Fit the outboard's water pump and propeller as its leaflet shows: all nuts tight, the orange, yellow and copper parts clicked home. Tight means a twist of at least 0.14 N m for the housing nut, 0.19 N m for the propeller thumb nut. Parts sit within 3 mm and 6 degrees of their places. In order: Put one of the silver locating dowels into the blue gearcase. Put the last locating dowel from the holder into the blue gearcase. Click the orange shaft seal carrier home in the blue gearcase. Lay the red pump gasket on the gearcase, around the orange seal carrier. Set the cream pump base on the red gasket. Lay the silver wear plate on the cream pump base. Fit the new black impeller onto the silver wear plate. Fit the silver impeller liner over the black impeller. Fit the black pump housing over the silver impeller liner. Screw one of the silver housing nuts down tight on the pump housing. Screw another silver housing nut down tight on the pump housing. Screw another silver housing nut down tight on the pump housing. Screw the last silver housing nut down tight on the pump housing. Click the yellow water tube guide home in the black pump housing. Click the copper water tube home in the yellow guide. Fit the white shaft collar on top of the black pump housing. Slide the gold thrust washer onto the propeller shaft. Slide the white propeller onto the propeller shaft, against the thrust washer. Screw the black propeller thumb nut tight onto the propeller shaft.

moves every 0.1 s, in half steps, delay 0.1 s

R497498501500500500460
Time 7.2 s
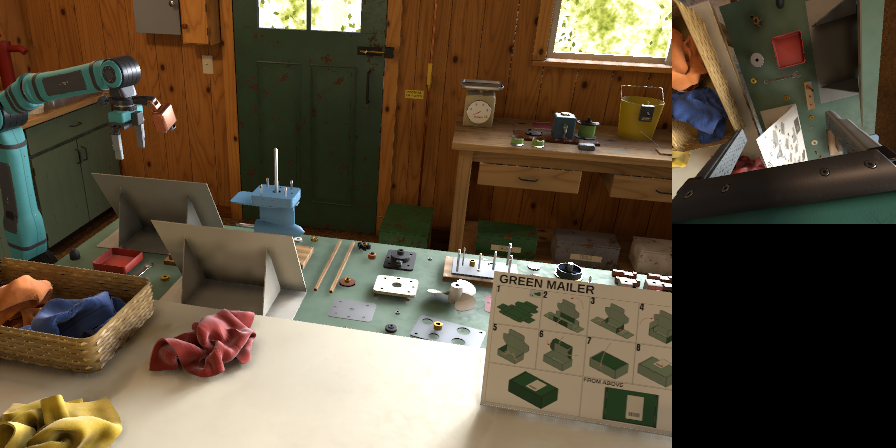C523 R354630674500600500522500598110

R499502502500500500460
R502510505500502500460
R507528510500506500460
R511548514500508500460
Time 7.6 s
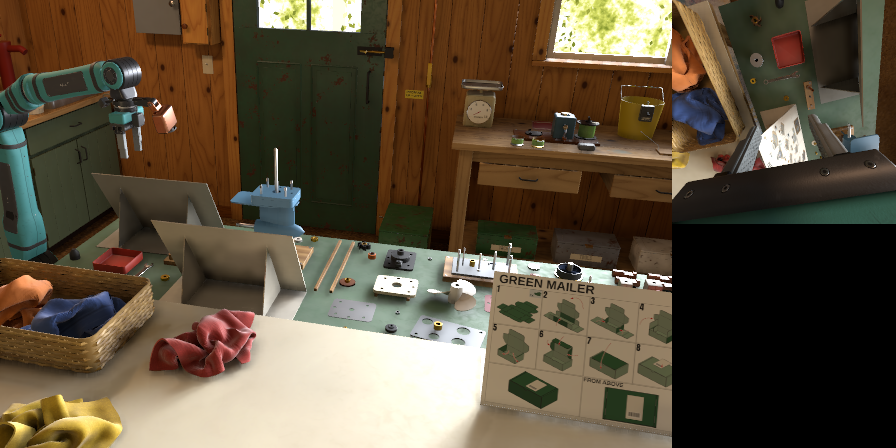C523 R355633675500600500523500597045

R518570519502512501500
R524588524502516501500
R527600528501518503500
R529606528501518503500
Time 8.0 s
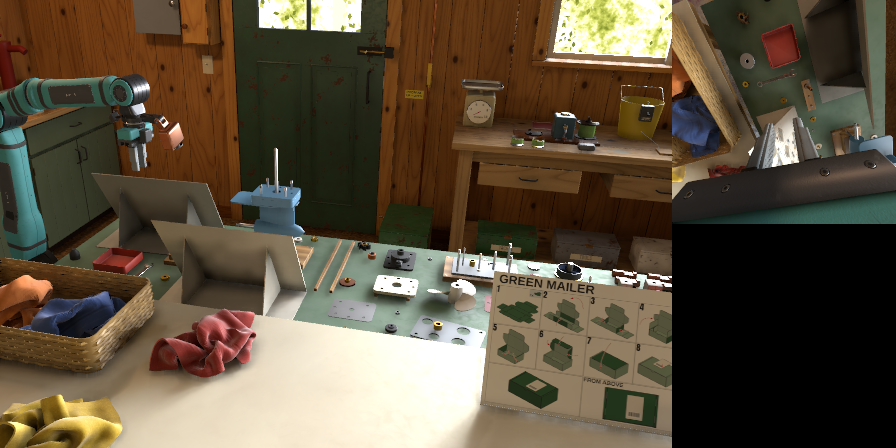C523 R360648679498600501532500595026

R528606530502518501500
R528608530502518501500
R529608528502518501500
R529608528501518503500
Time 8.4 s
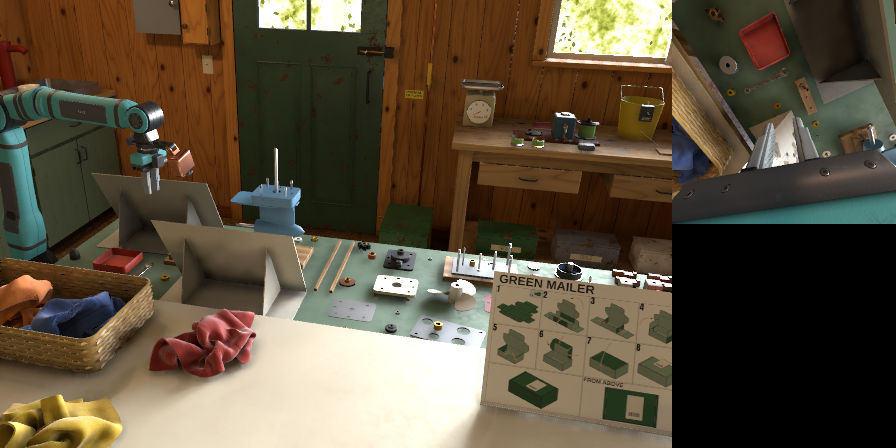C523 R365669684497600502543499590026

R529608528501518503500
R529608528501518503500
R529608528502518501500
R529606528502518501500
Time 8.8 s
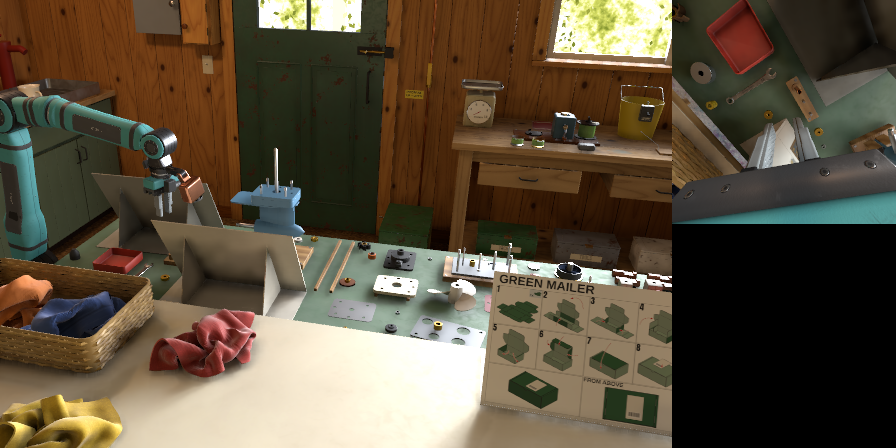C523 R371690689495600504554500584026

R527600528502518501500
R526592525501516503500
R523582521501514503500
R520570518502512501500
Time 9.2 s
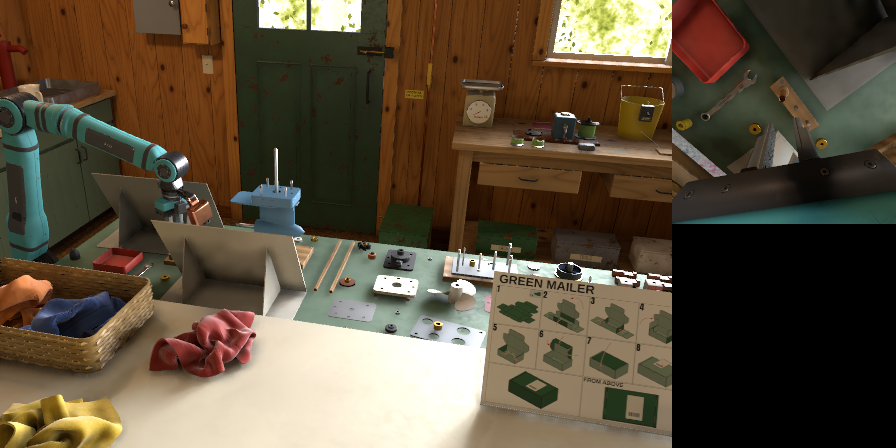C523 R377708694494600505563500578026

R514558517502510501500
R509546513500508500500
R507532510500506500500
R504520506500504500500
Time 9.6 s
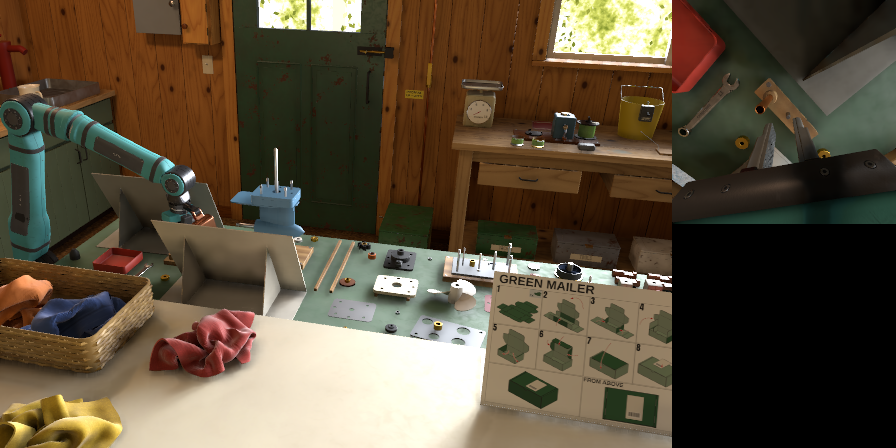C523 R379718696493600506567500574026

R503510503
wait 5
R498496499
hold
R497496501
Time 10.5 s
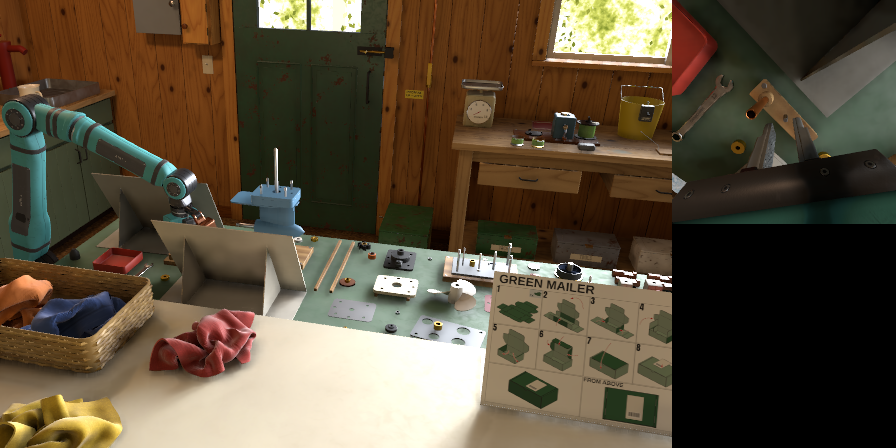C523 R380720697493600506568500574026

R497496501
hold
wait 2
R500504500
R500514500
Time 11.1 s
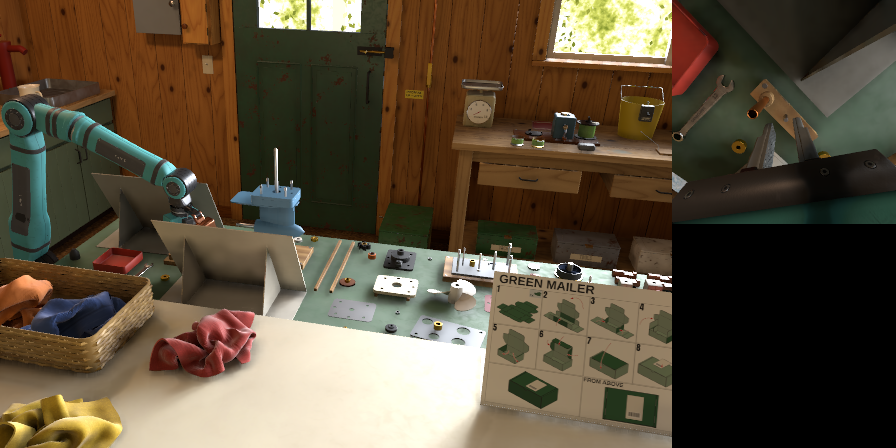C523 R380720697493600506568500574026

R500526500500502500500
R502534501
R502534501
R500530500
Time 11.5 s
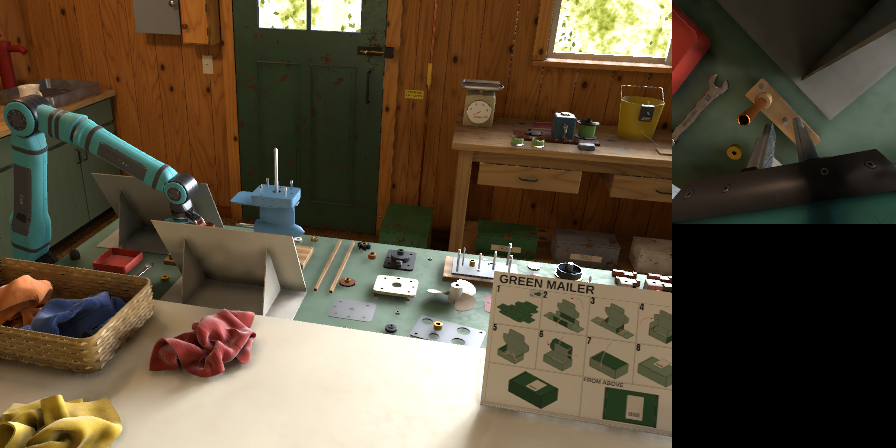C523 R380726697493600506568500573026

R498524499
R498518499
R500510500
hold
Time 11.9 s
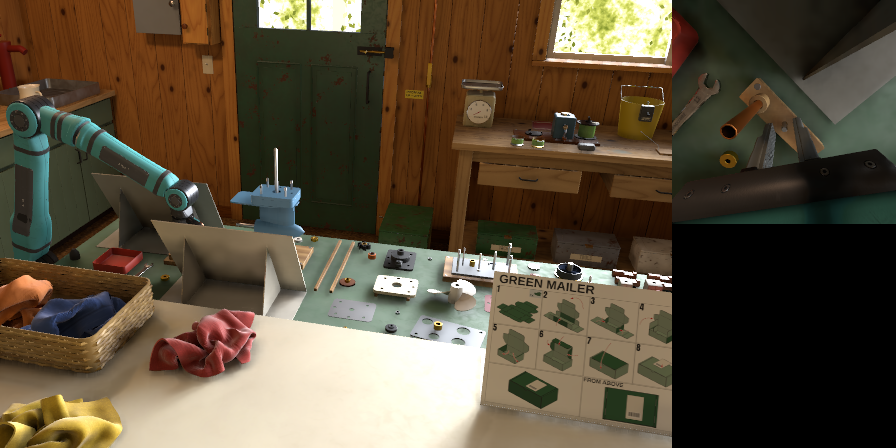C523 R380730696493600506568500573026

hold
R497498501500500500474
hold
hold
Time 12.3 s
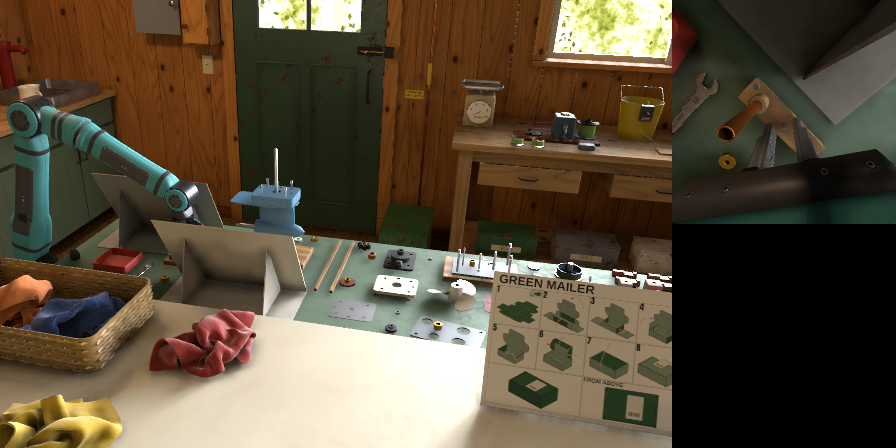C523 R380730697493600506568500573007

hold
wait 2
R498488499
R498476499
R494456495500506500500
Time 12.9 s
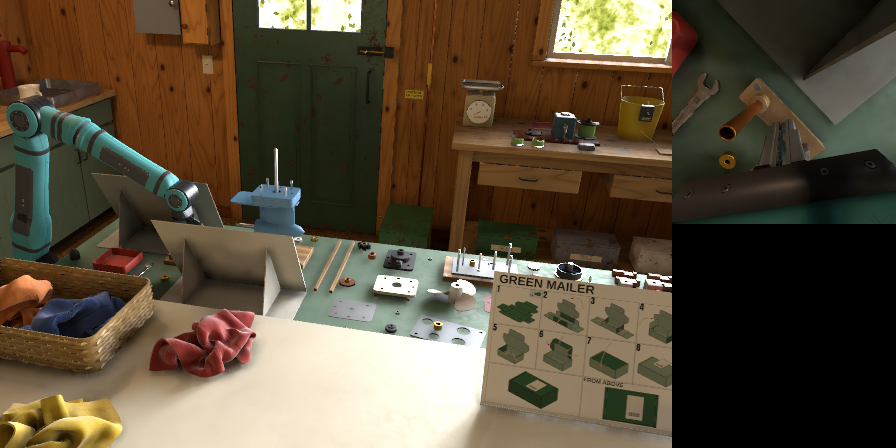C523 R380728696493600506568500573006

R487442490498514499500
R478428481500524500500
R469420475500532500500
R466416474499538502500
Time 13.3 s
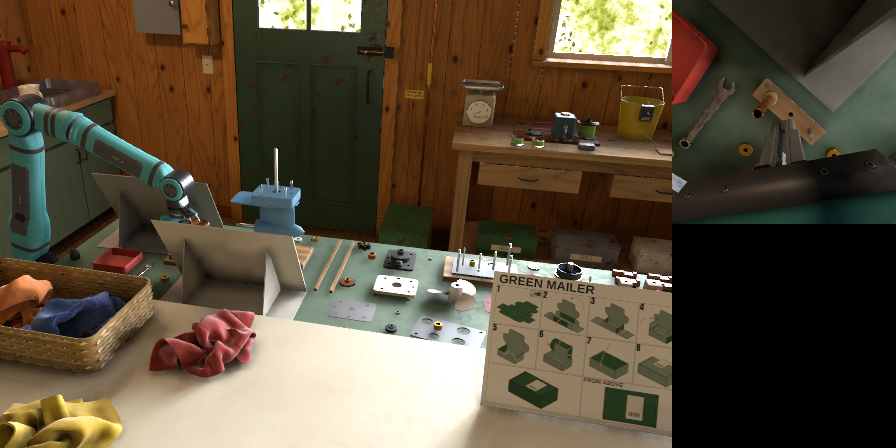C523 R377716693495600507578500563006

R465414475499542502500
R464416482499542502500
R465416486499542502500
R464418493499542502500
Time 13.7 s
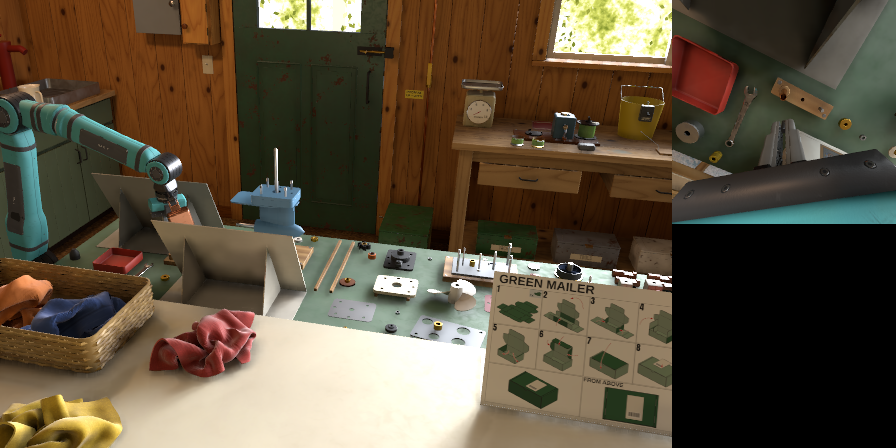C523 R370701690496600508592501540006

R466418498500542500500
R467418505498542499500
R466420511498542499500
R466422518498542499500
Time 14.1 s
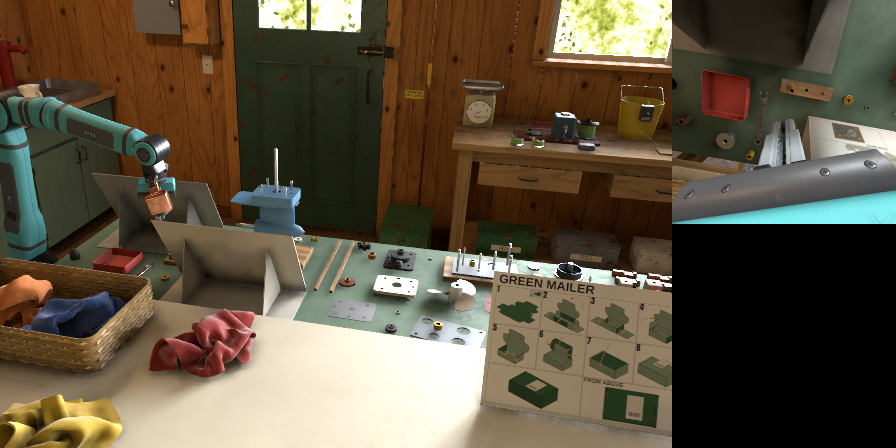C523 R364686690498600508599501512006

R468422523499540497500
R467422529499540497500
R468422536499540497500
R469422541499542497500
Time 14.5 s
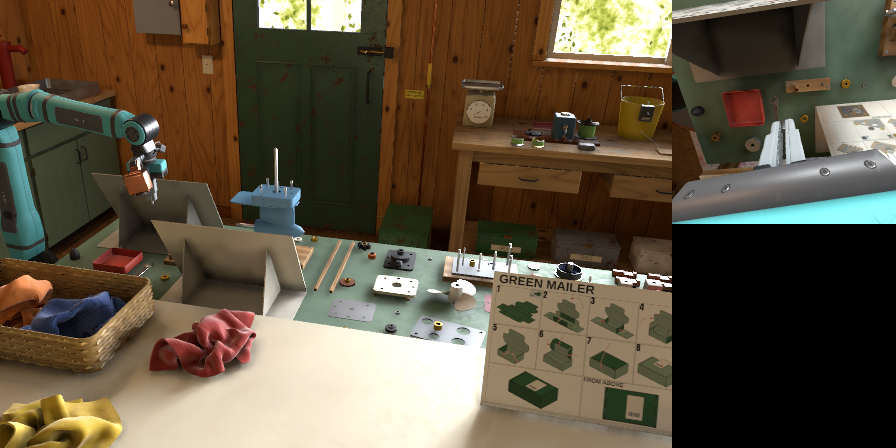C523 R358671695502600507599499485006

R468422542500542496500
R468422542502542496500
R466420542502542496500
R466418542503542499500
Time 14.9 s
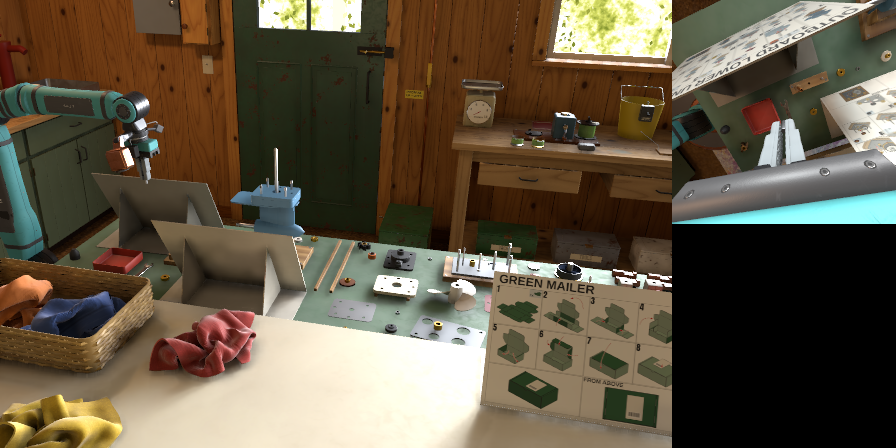C523 R353657703507600505591496459006

R466418542503540499500
R467420540504538500500
R470426537504534502500
R473432532504530502500
